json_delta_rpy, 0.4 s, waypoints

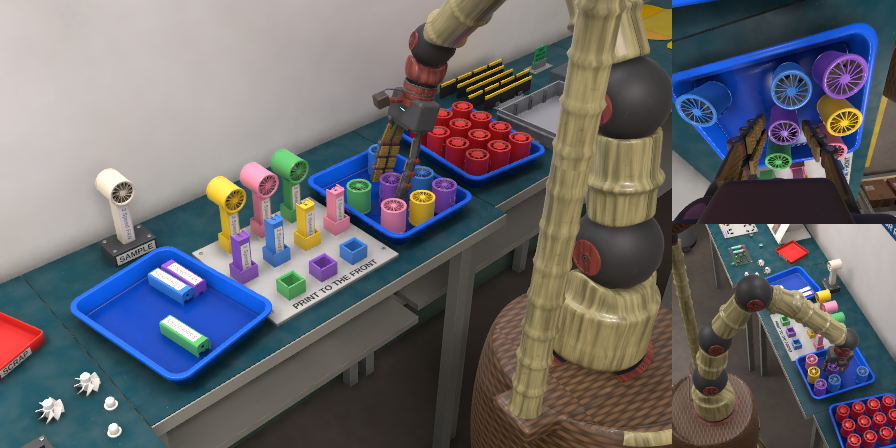R 519 82 855, -1 28 -96, -100 -3 0, 59. Base. Camera -565 781 1660, 72 -38 -58, -47 -88 -1

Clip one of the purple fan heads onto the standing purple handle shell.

{"arm": {"position": {"x": 0.4, "y": -0.4, "z": 0.0}, "grip": 0.31}}
